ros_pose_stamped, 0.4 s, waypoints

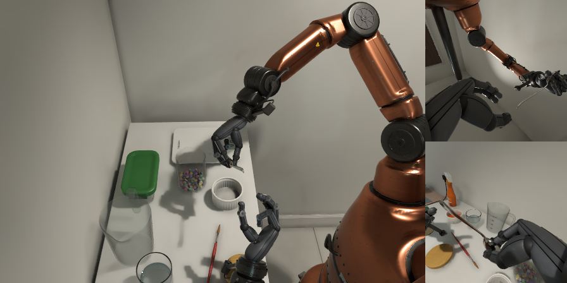R 507 -97 206, -9 59 -80, 99 13 -2, 0, tips 13 26 104, 20 38 104, 6 40 105, -8 36 47. L 466 41 229, 35 -66 66, 93 35 -15, 30, tips 13 -18 104, 20 -60 105, 5 -61 105, -8 -34 55. Camera 561 525 851, -2 -74 -68, -100 3 0
right_pose: {position: {x: 0.5066, y: -0.0966, z: 0.2063}, orientation: {x: -0.627, y: -0.712, z: -0.201, w: 0.243}}
right_gripper: {position: 0.0000}
right_thumb: {thumb_x: 0.0131, thumb_y: 0.0263, thumb_z: 0.1040}
right_index: {index_x: 0.0198, index_y: 0.0376, index_z: 0.1040}
right_middle: {middle_x: 0.0057, middle_y: 0.0401, middle_z: 0.1053}
right_ring: {ring_x: -0.0085, ring_y: 0.0361, ring_z: 0.0473}
left_pose: {position: {x: 0.4659, y: 0.0411, z: 0.2292}, orientation: {x: 0.175, y: 0.370, z: -0.544, w: 0.732}}
left_gripper: {position: 0.0300}
left_thumb: {thumb_x: 0.0126, thumb_y: -0.0179, thumb_z: 0.1041}
left_index: {index_x: 0.0197, index_y: -0.0602, index_z: 0.1049}
left_middle: {middle_x: 0.0051, middle_y: -0.0607, middle_z: 0.1052}
left_ring: {ring_x: -0.0085, ring_y: -0.0339, ring_z: 0.0554}

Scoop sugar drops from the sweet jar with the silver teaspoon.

right_pose: {position: {x: 0.5061, y: -0.0967, z: 0.2065}, orientation: {x: -0.627, y: -0.712, z: -0.201, w: 0.244}}
right_thumb: {thumb_x: 0.0158, thumb_y: 0.0475, thumb_z: 0.0959}
right_index: {index_x: 0.0176, index_y: 0.0325, index_z: 0.1019}
right_middle: {middle_x: 0.0027, middle_y: 0.0261, middle_z: 0.0953}
left_pose: {position: {x: 0.4722, y: 0.0196, z: 0.2493}, orientation: {x: 0.176, y: 0.338, z: -0.554, w: 0.740}}
left_gripper: {position: 0.0302}
left_thumb: {thumb_x: 0.0127, thumb_y: -0.0177, thumb_z: 0.1041}
left_index: {index_x: 0.0196, index_y: -0.0603, index_z: 0.1049}
left_middle: {middle_x: 0.0051, middle_y: -0.0611, middle_z: 0.1048}
left_ring: {ring_x: -0.0085, ring_y: -0.0340, ring_z: 0.0561}
